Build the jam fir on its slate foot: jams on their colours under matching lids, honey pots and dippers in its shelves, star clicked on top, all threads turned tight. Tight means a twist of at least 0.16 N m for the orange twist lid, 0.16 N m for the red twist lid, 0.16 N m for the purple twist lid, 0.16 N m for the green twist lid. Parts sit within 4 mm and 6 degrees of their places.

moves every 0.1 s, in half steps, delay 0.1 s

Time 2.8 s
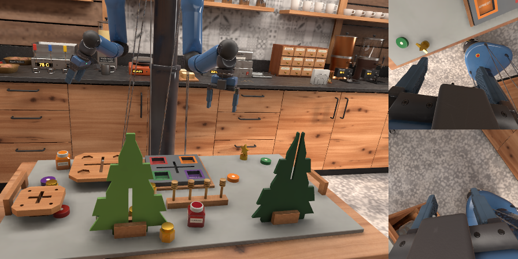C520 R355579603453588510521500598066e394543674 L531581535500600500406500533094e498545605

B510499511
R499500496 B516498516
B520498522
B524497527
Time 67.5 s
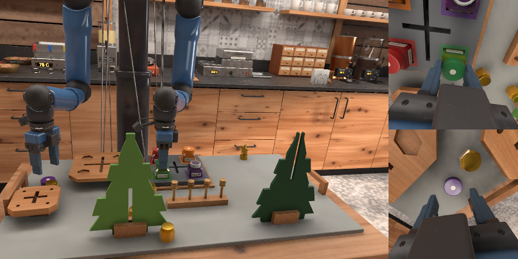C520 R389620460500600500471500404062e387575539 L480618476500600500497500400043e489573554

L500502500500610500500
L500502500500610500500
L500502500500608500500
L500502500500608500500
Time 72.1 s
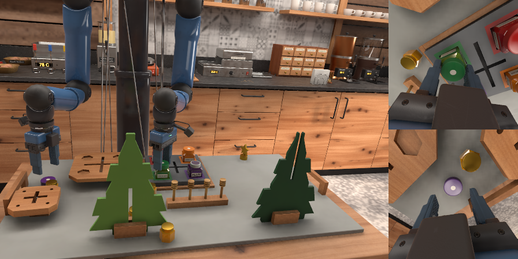C520 R389620460500600500471500404062e387575539 L480619476500600500545500590044e489573554

L500500500499500499490
L500500500499510499490
L500500500500526500490
L500500500500546500500
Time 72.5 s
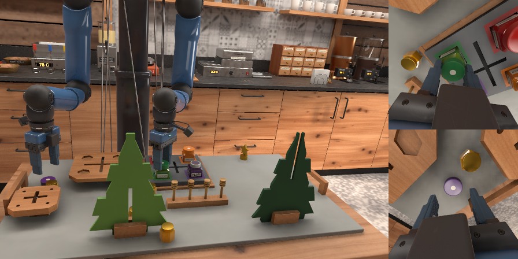C520 R389620460500600500471500404062e387575539 L480619476500600500553500585043e489573554

L500500500500564500500
L500500500500574500500
L500500500500576500500
L500498500500570500500
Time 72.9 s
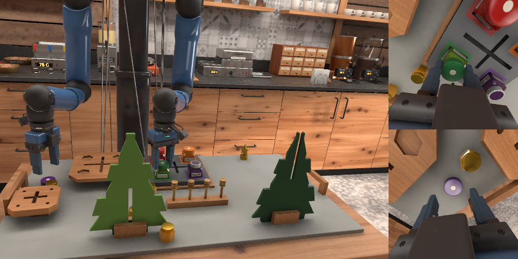C520 R389620460500600500471500404062e387575539 L480619476500600500588500548044e489573554

L500498500500556500500
L500500500500538500500
hold
L500500500500506500500
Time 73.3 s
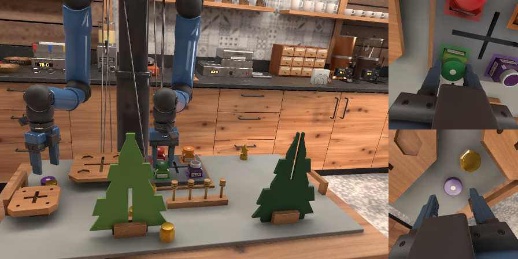C520 R389620460500600500471500404062e387575539 L480619476500600500598500522043e489573554

hold
hold
L500500500500502500510
L500500500500502500508
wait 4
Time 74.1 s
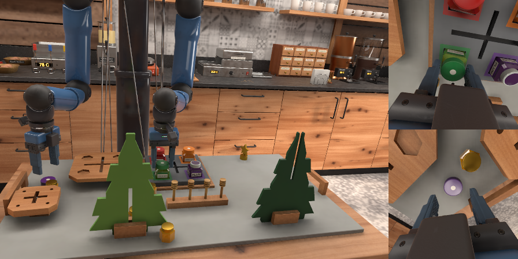C520 R389620460500600500471500404062e387575539 L480619476500600500598500521052e489573554

L499498501500486500500
L499498501500462500500
L500500500500436500500
L500500500500412500500
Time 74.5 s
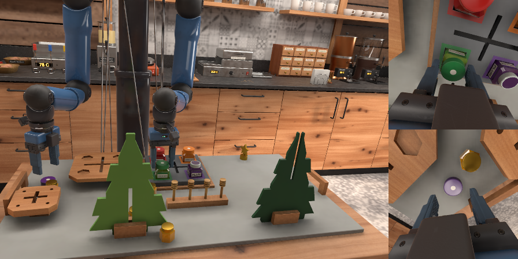C520 R389620460500600500471500404062e387575539 L480618476500600500594500533051e489573554

L500500500500410500500
L500500500500426500500
L500500500500450500500
L500498500500478500500
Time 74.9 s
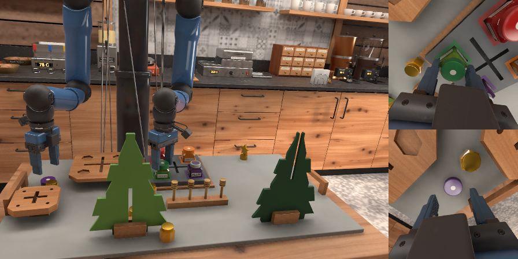C520 R389620460500600500471500404062e387575539 L480619476500600500554500584051e489573554

hold
L500500500500500500500
hold
hold
L500500500500500500460
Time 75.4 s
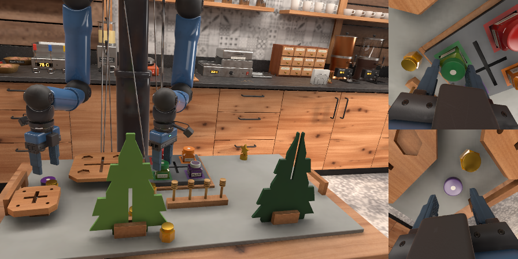C520 R389620460500600500471500404062e387575539 L480619476500600500549500587051e489573554

L500498500500500500460
L500498500500500500460
L500500500500500500460
L500500500500500500490
L500500500500500500490
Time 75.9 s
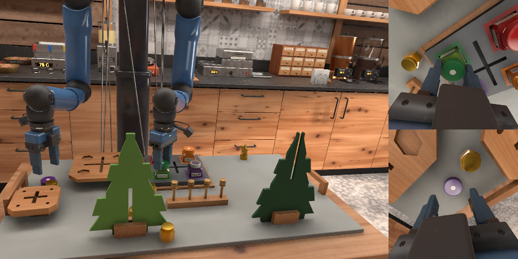C520 R389620460500600500471500404062e387575539 L480619476500600500549500587043e489573554

L500500500500510500490
L500500500500524500500
L500500500500542500500
L499500501500560500500
